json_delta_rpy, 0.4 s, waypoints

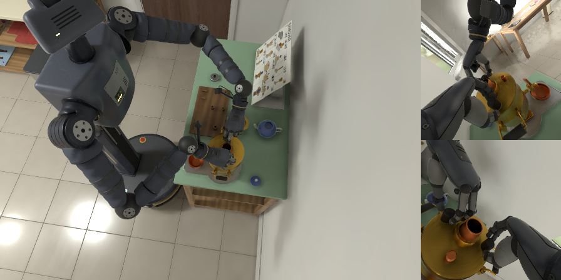R 541 -108 253, 20 1 -98, 98 9 20, 28, tips 14 25 124, 24 69 125, 6 68 126, -10 43 56, -22 42 51. L 541 16 252, -1 -19 -98, 7 98 -19, 28, tips 15 -26 124, 24 -69 126, 6 -69 125, -10 -43 56, -22 -42 50. Base. Camera 542 -484 1313, -7 40 -92, 98 19 1

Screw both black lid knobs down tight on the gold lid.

{"right": {"position": {"x": -1.0, "y": -0.7, "z": 1.2}, "rotation": {"roll": 0.2, "pitch": -0.1, "yaw": 30.1}, "grip": 0.30, "thumb": {"thumb_x": 0.1, "thumb_y": -0.3, "thumb_z": 0.0}, "index": {"index_x": 0.1, "index_y": -0.1, "index_z": -0.1}, "middle": {"middle_x": 0.0, "middle_y": 1.4, "middle_z": 0.0}, "ring": {"ring_x": 0.1, "ring_y": -1.9, "ring_z": 5.0}, "little": {"little_x": 0.8, "little_y": -2.6, "little_z": 7.0}}, "left": {"position": {"x": -3.9, "y": -1.3, "z": 0.9}, "rotation": {"roll": -0.6, "pitch": 0.1, "yaw": 29.3}, "thumb": {"thumb_x": 0.1, "thumb_y": 0.0, "thumb_z": 0.0}, "index": {"index_x": -0.1, "index_y": 0.1, "index_z": -0.1}, "middle": {"middle_x": -0.1, "middle_y": -0.5, "middle_z": 0.0}, "ring": {"ring_x": -0.1, "ring_y": -0.3, "ring_z": -0.1}, "little": {"little_x": 0.7, "little_y": 0.8, "little_z": 0.6}}}
